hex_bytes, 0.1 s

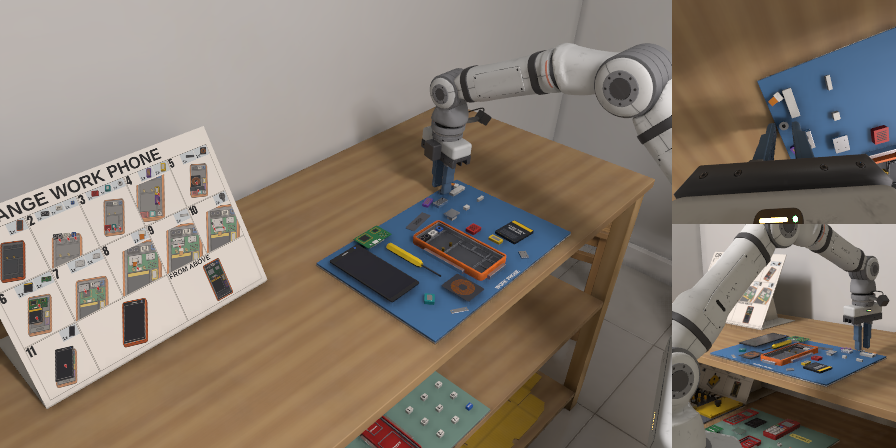R 231 744 1206, 0 100 0, 49 0 -87, 22. Camera 775, 0 58 82, 100 0 0

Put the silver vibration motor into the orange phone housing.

7FC800815800800800CC6
